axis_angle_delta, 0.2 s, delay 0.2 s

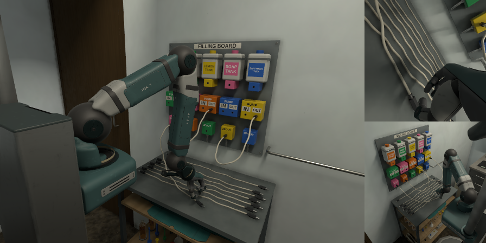R 422 -169 37, -2 -28 -96, 100 -8 0, 6, tips 17 32 107, 18 62 108, 7 44 74. Base. Camera -251 -489 591, 82 50 -28, 53 -85 3

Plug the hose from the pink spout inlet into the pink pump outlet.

position: 0.4 0.9 -3.4; rotation: 0.02 -0.03 1.00 1.3; gripper: 0.6; thumb: 0.0 0.0 0.0; index: 0.0 0.0 0.0; middle: 0.0 0.0 0.0
base: 0.0 0.0 0.0
